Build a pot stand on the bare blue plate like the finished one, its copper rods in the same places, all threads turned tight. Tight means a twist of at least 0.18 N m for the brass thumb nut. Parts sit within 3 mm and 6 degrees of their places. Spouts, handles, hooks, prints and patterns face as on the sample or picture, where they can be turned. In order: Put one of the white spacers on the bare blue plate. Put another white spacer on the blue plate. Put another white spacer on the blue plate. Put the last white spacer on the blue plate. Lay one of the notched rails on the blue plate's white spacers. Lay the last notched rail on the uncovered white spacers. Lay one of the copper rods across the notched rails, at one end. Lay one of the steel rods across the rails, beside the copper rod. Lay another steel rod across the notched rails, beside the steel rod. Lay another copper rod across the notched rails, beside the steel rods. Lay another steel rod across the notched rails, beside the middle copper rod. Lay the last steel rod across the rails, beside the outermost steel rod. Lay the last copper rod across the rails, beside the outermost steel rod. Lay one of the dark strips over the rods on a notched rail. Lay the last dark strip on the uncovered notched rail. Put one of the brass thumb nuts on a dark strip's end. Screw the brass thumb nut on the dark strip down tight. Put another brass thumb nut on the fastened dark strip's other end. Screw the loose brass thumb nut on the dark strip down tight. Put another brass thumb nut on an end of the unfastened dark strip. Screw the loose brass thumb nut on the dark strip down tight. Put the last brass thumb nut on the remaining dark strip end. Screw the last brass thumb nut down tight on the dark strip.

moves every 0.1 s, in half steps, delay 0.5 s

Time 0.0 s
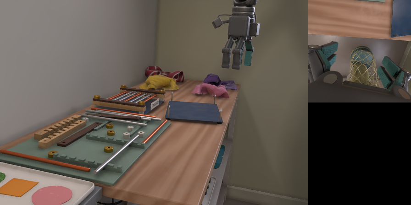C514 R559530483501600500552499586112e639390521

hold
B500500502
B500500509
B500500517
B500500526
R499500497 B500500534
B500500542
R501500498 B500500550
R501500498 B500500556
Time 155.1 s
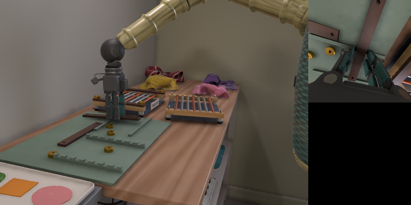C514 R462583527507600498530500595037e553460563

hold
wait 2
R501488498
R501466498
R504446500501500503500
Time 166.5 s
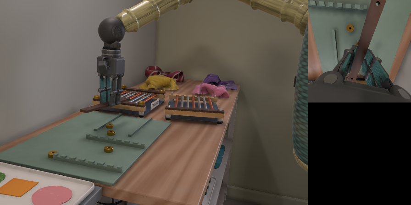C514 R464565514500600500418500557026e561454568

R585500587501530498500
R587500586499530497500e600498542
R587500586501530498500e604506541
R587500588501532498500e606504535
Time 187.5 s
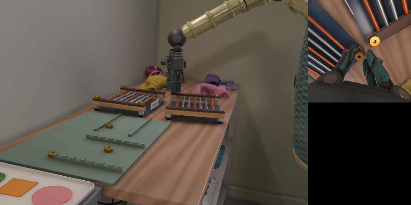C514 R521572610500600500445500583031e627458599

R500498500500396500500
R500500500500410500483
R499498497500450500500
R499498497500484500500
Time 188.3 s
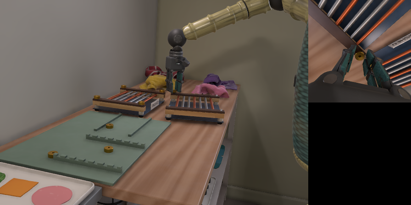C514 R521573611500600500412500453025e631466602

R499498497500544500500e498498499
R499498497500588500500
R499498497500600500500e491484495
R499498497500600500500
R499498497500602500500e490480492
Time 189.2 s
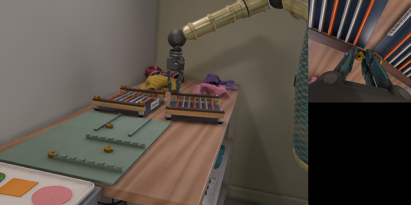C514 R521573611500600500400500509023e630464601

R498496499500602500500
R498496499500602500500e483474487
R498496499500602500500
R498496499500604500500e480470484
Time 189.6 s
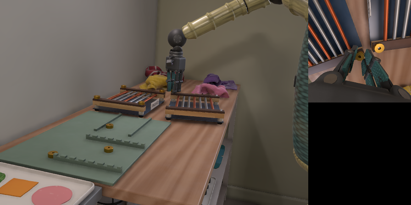C514 R521573610500600500444500583023e626458599

R498496499500602500500
R498496499500602500500e475468480
R498496499500602500500
R498496499500602500500e470464476
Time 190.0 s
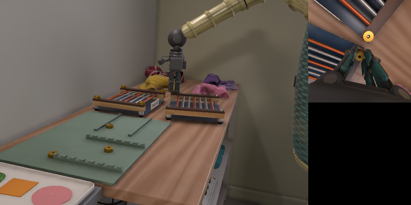C514 R521573610500600500518500598023e623452596

R497496501500602500500
R497496501500602500500e464462471
R497496501502602501500e461464468
R497496501502602501500
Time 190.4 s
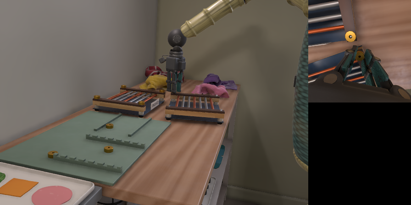C514 R521573610500600500582500557023e617445592

R497494501500602500500e455464462
R497494501500602500500
R497494501500602500500e450466458
R497494501501602498500e448470455
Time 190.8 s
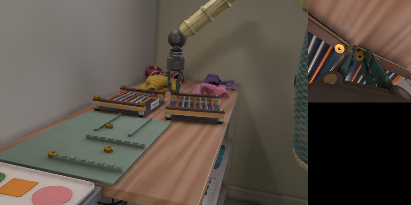C514 R521573610500600500599500483023e609437585

R497494501501602498500
R497494501500602500500e445474452
R497494501500594500510
R497492501500558500509
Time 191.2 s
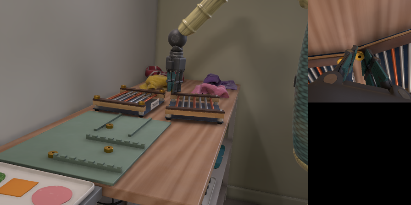C514 R521573610499600499558500419023e599430577

R500494500501514498500e481494482
R502500501501466498500e500502500
R500502500500428500500
R501502498500408500500
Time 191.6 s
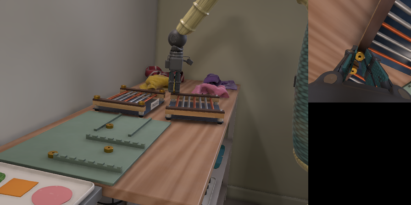C514 R521573610500600500486500401028e587424567

R503500499500402500500e553520546
R501500498500400500500
R501500498500398500500e555528546
R501500498500398500500
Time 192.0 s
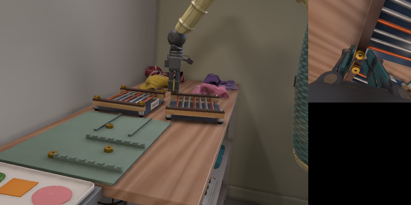C514 R521572610500600500505500400032e587425567

R500500500500398500500e552534543
R499500497500400500500
R501500498500400500500e547538539
R499498497500398500500
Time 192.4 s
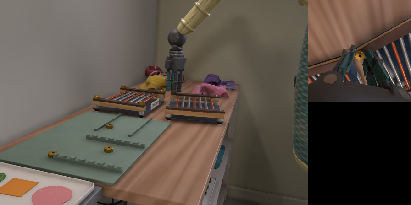C514 R521573610500600500573500432032e599429577

R500498500500398500500e541538532
R501498498500398500500
R501500498500398500500e534538528
R499500497500398500500
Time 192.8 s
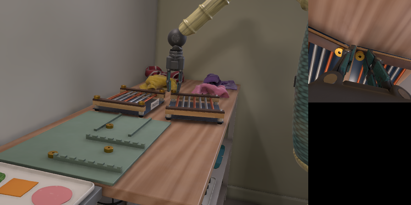C514 R521573610500600500600500503032e609437585

R499500497500400500500e528536521
R499500497500400500500
R501500498500398500500e525532518
R500498500500398500500
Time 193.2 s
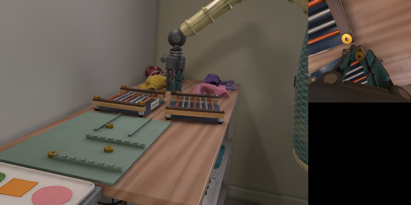C514 R521572610500600500569500573032e618445592

R501500498500398500500e520530516
R499498497500398500500
R499498497500398500500e517526511
R500500500500398500500
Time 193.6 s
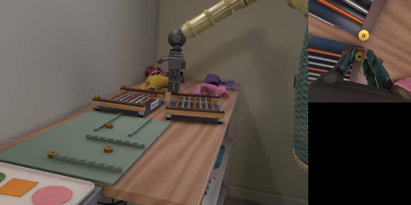C514 R521572610500600500498500600032e623452596

R501500498500398500500
R499498497500398500500e514522509
R499498497500398500500
R500500500500398500500
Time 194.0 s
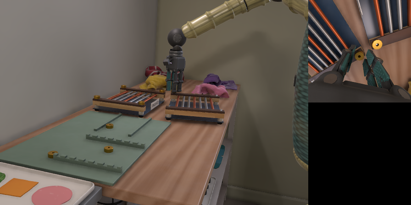C514 R521572610500600500428500570032e627458599

R500498500500400500483e512520507
R501498498500430500500
R501500498500472500500
hold
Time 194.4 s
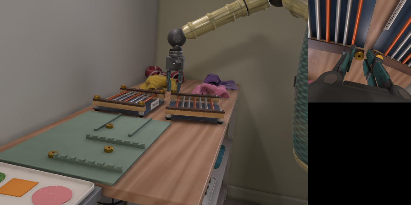C514 R521572610500600500400500499032e629463601

hold
hold
hold
R499498497500542500500
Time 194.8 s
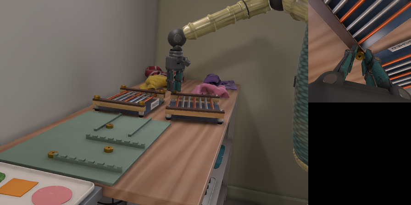C514 R521572611500600500413500450023e631466602

R499498497500586500500e495486496
R498498499500600500500
R498498499499602502500
R498498499500604500500e492482493
R498498499500602500500
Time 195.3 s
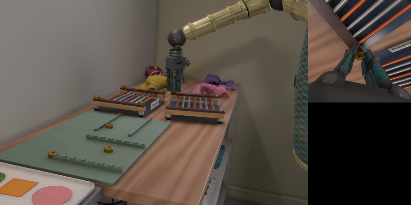C514 R521572611500600500407500462023e630465602

R498498499502602501500e490480492
R498498499502602501500
R498498499500602500500
R498498499500602500500e483472487
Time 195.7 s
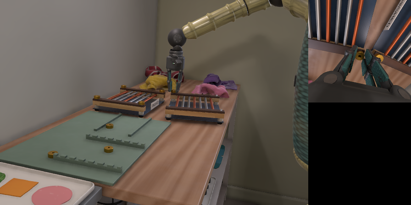C514 R521572610500600500407500538023e628461600

R498498499500602500500
R498498499500602500500e480470484
R498498499500602500500
R498496499500602500500e475468480
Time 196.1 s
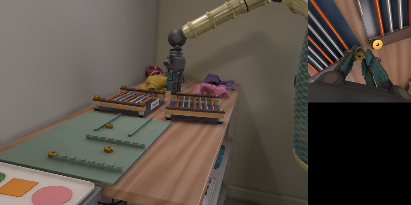C514 R521572610500600500461500592023e625456598

R498496499500602500500e474468479
R498496499500602500500e470466478
R498496499501602498500e467464475
R498496499500602500500
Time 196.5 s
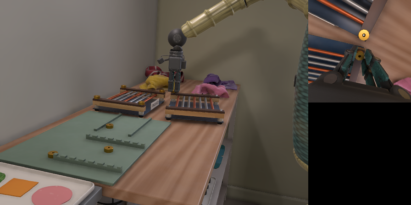C514 R521572610500600500537501593023e621449595

R498496499500602500500e461462468
R498496499501602498500
R497496501502602501500e456462464
R497496501503602499500
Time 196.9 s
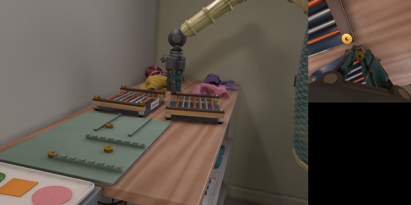C514 R521573610500600500591500541023e615442590

R497496501501602498500e448466457
R497494501502602501500
R497494501502602501500e445470452
R497494501501602498500
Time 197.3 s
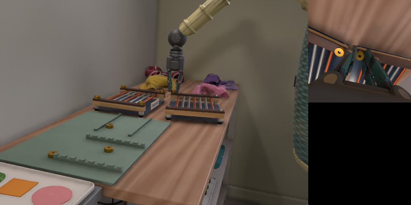C514 R521573610500600499593500464023e606434583

R497494501501602498500e444476451
R497494501503594499510
R497494501502558501508
R498496499500514500500e479494482
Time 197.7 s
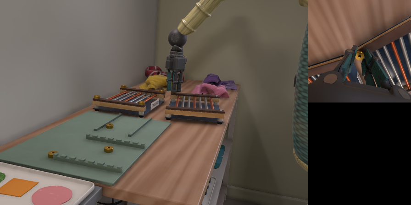C514 R521573610500600499541500409023e595427573

R503500499501464498500
R500502500501428498500
R501502498500410500500
R503500499500402500500
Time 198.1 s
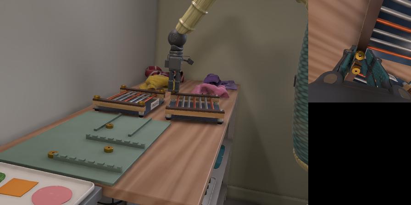C514 R521572610499600500479500402033e585423564

R501498498500398500500e557524547
R499500497500398500500
R500500500500400500500e555530546
R500500500500400500500
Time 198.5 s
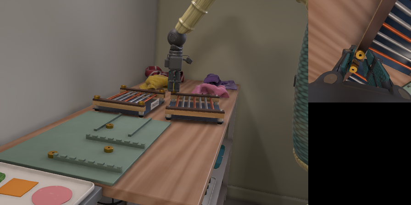C514 R521572610500600500523500403031e589425568

R501500498500398500500e550536542
R501500498500398500500
R501500498500400500500e544538538
R501500498500398500500
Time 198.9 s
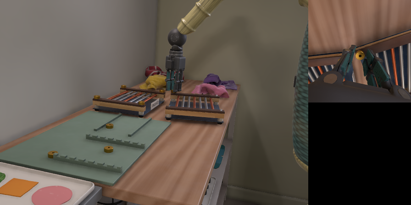C514 R521572610500600500585500447031e600430578

R501500498500398500500e537540531
R499500497500398500500
R499500497500398500500e531538525
R498498499500400500500
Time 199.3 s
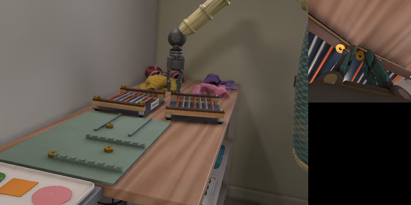C514 R521572610500600500598500522031e611438587

R500500500500400500500e528536521
R501500498500398500500
R501500498500398500500e523530517
R501500498500398500500
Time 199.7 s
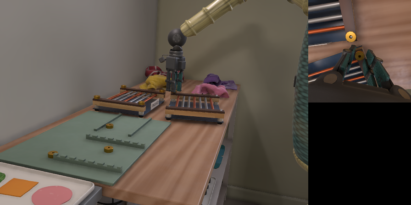C514 R521572610500600500553500585031e618446593

R501500498500398500500e519528513
R499498497500398500500
R501500498500398500500e517526511
R500500500499400502500
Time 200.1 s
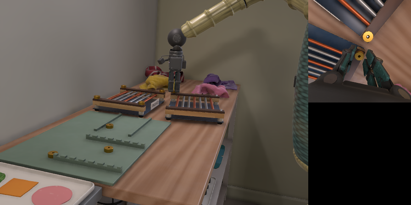C514 R521572611500600500479500598031e624453597

R500498500500398500500e514524509
R499498497500398500500
R499500497500398500500
R499498497499400502483e512522509
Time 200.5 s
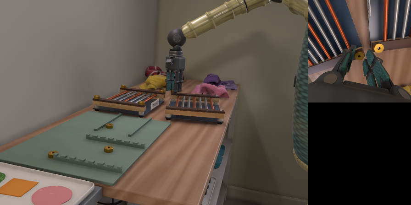C514 R521572610500600500416500555031e627459600

R501500498500430500500
R503502499500470500500
R498498499
hold
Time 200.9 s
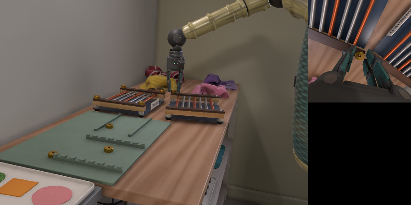C514 R521572611500600500402500480031e629463601

hold
hold
R499498497500500500491
hold
